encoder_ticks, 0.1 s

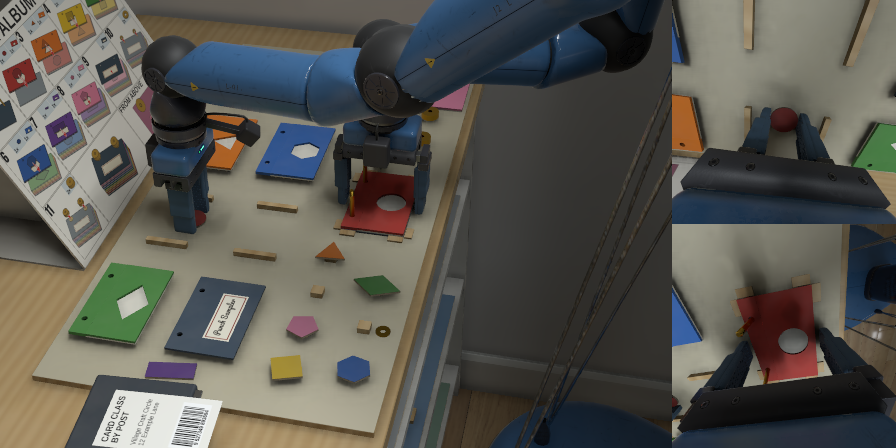R joints -33 3 100 -1 -103 -59, 396 -16 25, 1 -1 -100, -100 -3 -1, 94. L joints -14 40 43 0 -83 14, 635 76 21, 0 0 -100, 0 100 0, 37. Torso joints 730. Base. Camera 106 1167 918, 23 -76 -61, -96 -27 -2
1677,2082,3186,2041,878,1373,94,1887,2505,2534,2048,1105,2209,37,730,0,0,2048

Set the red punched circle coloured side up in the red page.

1678,2085,3196,2042,865,1371,94,1888,2507,2528,2048,1109,2209,34,730,0,0,2048
